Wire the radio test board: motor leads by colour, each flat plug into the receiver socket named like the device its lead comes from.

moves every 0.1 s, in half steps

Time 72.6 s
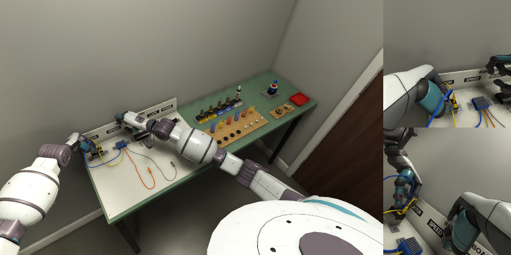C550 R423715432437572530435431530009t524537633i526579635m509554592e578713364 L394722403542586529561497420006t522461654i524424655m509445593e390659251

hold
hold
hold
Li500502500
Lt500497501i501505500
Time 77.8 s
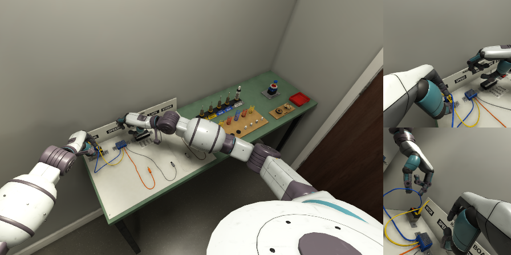C550 R431713422445582514421443523009t524537633i526579635m509554592e589699376 L405706390519594529537520409008t521462653i524421655m509446592e385651237

R522492475490482486500 L553492475505522528500
R520494474490482486500 L555494475505522528500
R520496476492482486500 L553498475505522528500
R518498474491482484500 L553500475505520526500
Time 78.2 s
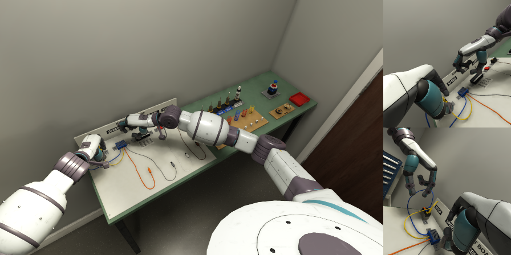C550 R435712416453588502413453515009t524537633i526579635m509554592e592690382 L416705385504595532517531406008t521462653i524421655m509446592e384651233

R519498478491482484500 L551500476505520526500
R517500479490482486500 L552500478507522527500e499498488
R517500479490482486500 L552502478507522527500
R517502477492482486500 L552502478505522528500
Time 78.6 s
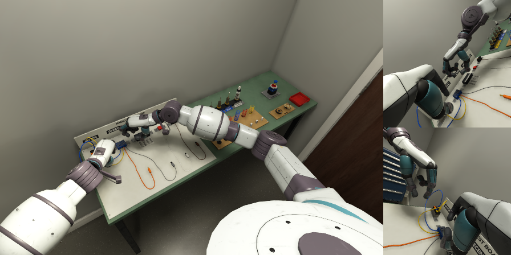C550 R440712411463592491407463506009t524537633i526579635m509554592e592685384 L427705380489592537495537407008t521462653i524421655m509446592e384652230

R517504477492482486500 L550504478505522528500
R515504477492482486500 L550506478505522528500
R515504479492482486500 L548506479505522528500
R515508479492484486500 L548506479507520527500
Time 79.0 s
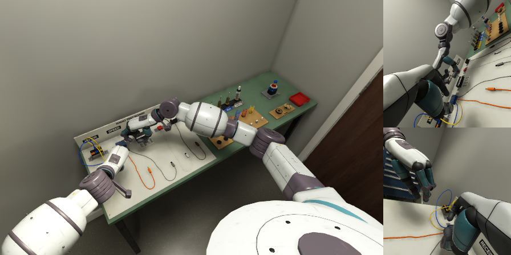C550 R444713405474595481404473495009t524537633i526579635m509554592e589683386 L437706375477587544472538412008t521462653i524421655m509446592e384654229

R516510481492484486500 L548508479507520527500
R514510482491484484500 L548510479505522528500e501502502
R513508480491482484500 L545510482506522529500e499498504
R513512480492482486500 L545510482506522529500
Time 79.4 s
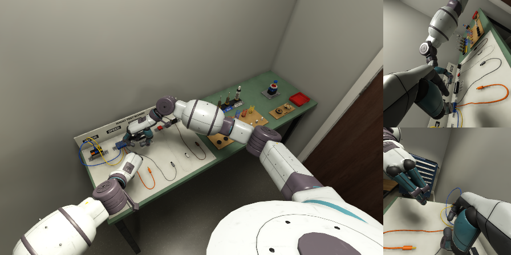C550 R448716400488596473403483484009t524537633i526579635m509554592e585681386 L447707371466578553450534420008t521462653i524421655m509446592e384655229

R512514482492484486500e476486504 L544514480505522528500
R512514482492484486500 L542514480505522528500
R512516482492482486500 L542516480507522527500
R510522483492482486500 L541518483507520527500
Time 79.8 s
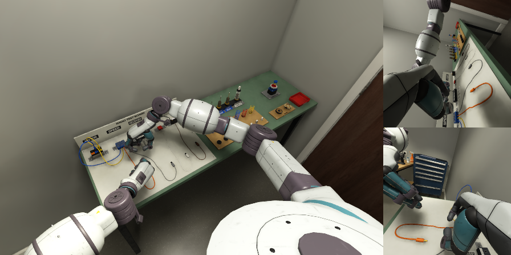C550 R451719396501594467404492473009t524537633i526579635m509554592e580679387 L456710367461567563432525431008t521462653i524421655m509446592e385657229

R508522485492484486500 L537520484505520528500
R508526485492484486500 L535524484505522528500
R507530488494484485500 L533526485505522528500
R506530490495488491500 L529530486505520526500
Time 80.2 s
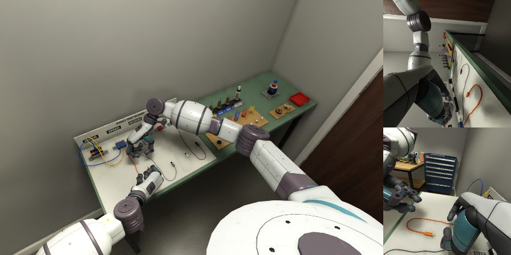C550 R453725393515592463408499462009t524537633i526579635m509554592e573679386 L463714364458555573418512444008t521462653i524421655m509446592e386660230

R504530493 L525534487506516521500e504510507
R505528496499498498500 L518534491503510512500e506516507
R501520498 L512532497e505520503
R499512498 L506522498
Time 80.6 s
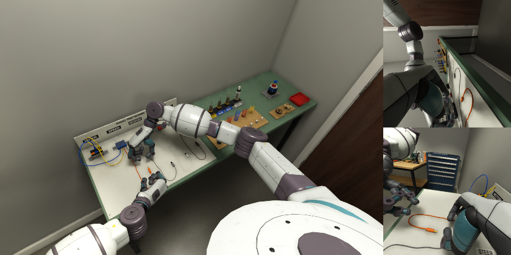C550 R454730392516591462408500460009t524537633i526579635m509554592e571681385 L467721362459550576414507449008t521462653i524421655m509446592e387663231

L502508499500500500500
R500500500
hold
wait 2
R514514482498504499500 L500512516
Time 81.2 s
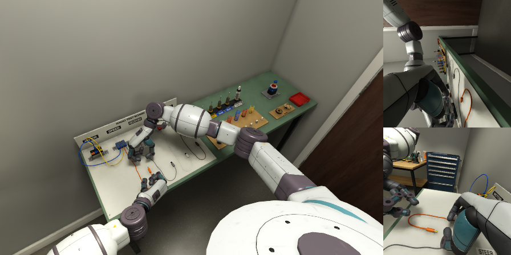C550 R454730392516591463408500460009t524537633i526579635m509554592e571681385 L467722362459550576414507449008t521462653i524421655m509446592e387664232

R525528464495506497500 L500522531500502500500
R527538464493506498500e538522494 L502528539500504500500
R522536473493504498500 L504524536500506500500
R514534482 L502522531
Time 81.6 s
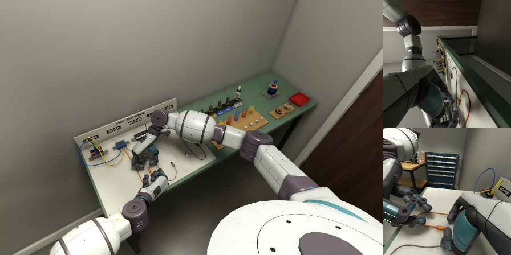C550 R459737385516589458407500464009t524537633i526579635m509554592e578686383 L468727370461550577413507452008t521462653i524421655m509446592e389667237

R506528490 L500518523500502500500
R501514496 L500508515
hold
hold
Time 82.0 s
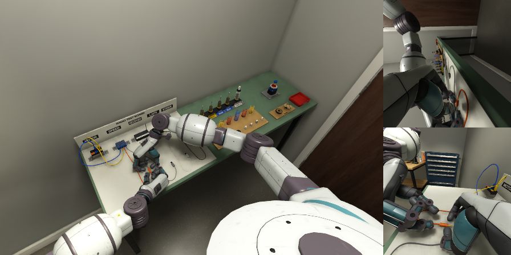C550 R460740384517589458407500464009t524538632i526579635m509554592e579688383 L468729373462550578412507452008t521462653i524421655m509446592e390669240

Rt500498501
Rt500501500i500498499m500500499
R499504498t500503499i501496498m500499496
R499502496i501496499
Rm500500496
